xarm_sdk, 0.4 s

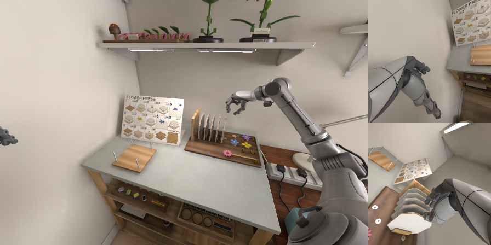R 595 -568 250, 35 1 -94, 81 51 31, 20, tips 15 32 134, 26 68 136, 6 69 136, -11 44 72. L 602 298 305, 0 0 -100, -100 0 0, 104, tips 9 10 133, 25 -112 135, 6 -113 135, -11 -113 131. Base. Head -27 30. Camera 135 -42 558, 77 -39 -51, -45 -89 0
right.set_servo_cartesian([594.6, -568.3, 250.2, 161.7, 9.8, 118.9])
right.set_gripper_position(166)
right.move_thumb(15.5, 32.0, 134.1)
right.move_index(25.7, 68.2, 135.7)
right.move_middle(6.4, 68.6, 135.5)
right.move_ring(-11.2, 43.7, 71.9)
left.set_servo_cartesian([602.2, 298.2, 305.4, 179.9, 0.2, -90.0])
left.set_gripper_position(850)
left.move_thumb(8.8, 9.9, 133.1)
left.move_index(24.9, -112.5, 134.8)
left.move_middle(6.5, -112.6, 135.3)
left.move_ring(-11.4, -113.3, 131.3)
base.move(0.0, 0.0, 0.0)
head.move(-26.7, 30.2)

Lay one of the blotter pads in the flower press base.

right.set_servo_cartesian([641.4, -584.8, 209.9, 156.2, 12.7, 126.2])
right.set_gripper_position(122)
right.move_thumb(15.8, 35.9, 133.5)
right.move_index(25.6, 65.3, 135.1)
right.move_middle(6.9, 66.0, 134.9)
right.move_ring(-10.2, 43.7, 71.2)
left.set_servo_cartesian([602.4, 298.0, 305.3, 179.9, 0.1, -90.0])
